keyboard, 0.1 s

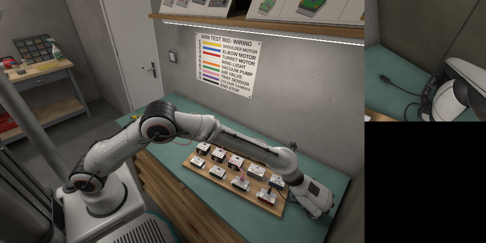R 447 724 381, 16 97 21, 77 1 -63, 0, tips 24 55 155, 27 74 157, 9 62 96, -14 59 85, -30 57 77. Base. Camera 731, -4 60 80, 100 7 0

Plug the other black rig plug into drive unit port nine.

-
